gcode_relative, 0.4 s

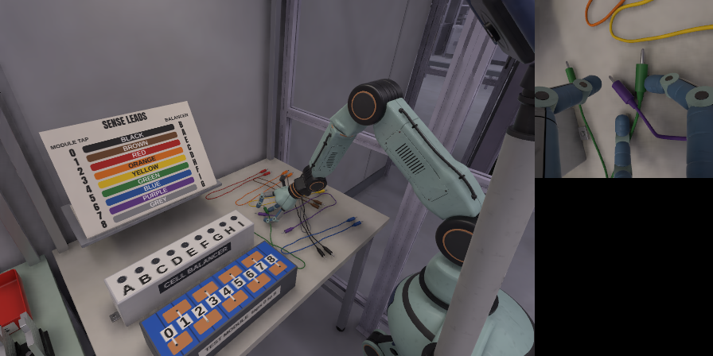R 582 56 23, 56 36 -74, -63 -40 -67, 53, tips 0 -35 146, 30 16 146, -31 15 146. Base. Camera -48 664 742, 60 -59 -54, -68 -73 3

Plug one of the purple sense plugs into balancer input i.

G91 G1 X0.5 Y0.6 Z-2.8 A-0.2 B0.1 C0.6 S56.8
M100 (index) 1.6 2.6 -0.3
